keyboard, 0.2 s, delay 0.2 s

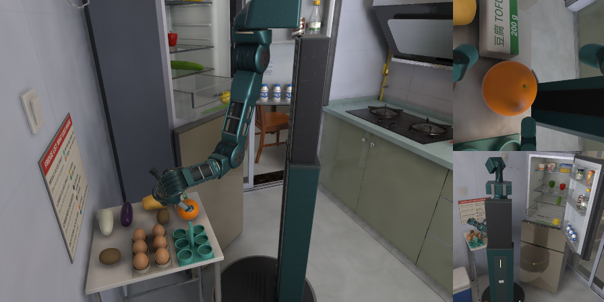R -180 597 903, 22 61 76, 96 -25 -8, 106, tips 0 -62 152, 53 31 153, -53 31 153. Base. Camera 1529, -1 42 91, 100 2 0

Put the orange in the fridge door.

> d1 f1 s1
